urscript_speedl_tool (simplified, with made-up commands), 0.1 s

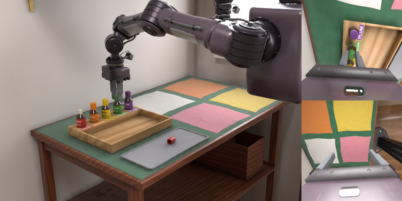R 282 336 1608, 0 100 0, 75 0 -66, 110. L -144 494 1485, 0 100 0, 75 0 -66, 21. Base. Camera 598, -1 33 95, 100 3 0

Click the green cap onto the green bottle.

right: speedl(in_tool([0.000, 0.000, 0.000, 0.00, 0.00, 0.00]), a=5)
right: rq_move(0)
left: speedl(in_tool([-0.002, 0.005, 0.019, 0.00, 0.00, 0.00]), a=5)
left: rq_move(228)
set_base([0.000, 0.000, 0.00])
